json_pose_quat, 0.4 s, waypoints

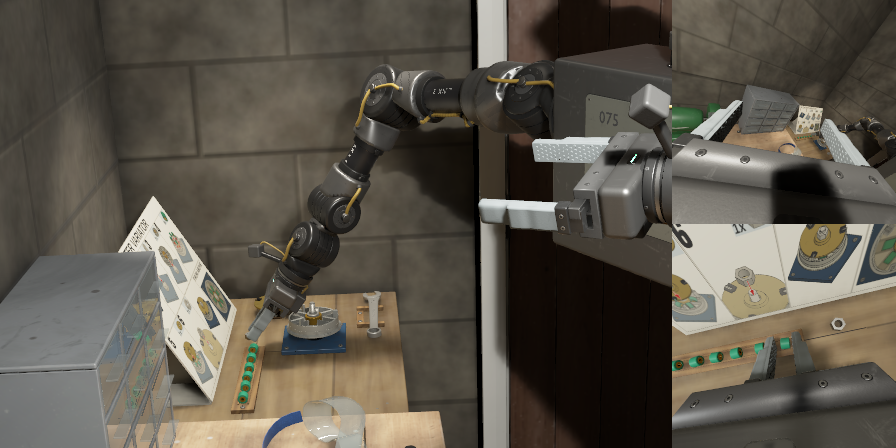R 346 -775 54, 51 -30 -81, -51 -86 0, 23. L 505 215 596, 44 -89 -7, -87 -45 22, 110. Base. Camera 1101 949 865, -46 -83 -31, -87 50 -6
{"right": {"position": [0.346, -0.775, 0.054], "rotation": [0.082, 0.916, -0.252, 0.300], "gripper": 0.023}, "left": {"position": [0.505, 0.215, 0.596], "rotation": [0.421, 0.660, -0.315, 0.536], "gripper": 0.110}, "base": [0.000, 0.000, 0.000]}

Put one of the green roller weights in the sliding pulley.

{"right": {"position": [0.351, -0.778, 0.037], "rotation": [0.094, 0.905, -0.290, 0.296]}, "left": {"position": [0.505, 0.216, 0.596]}}
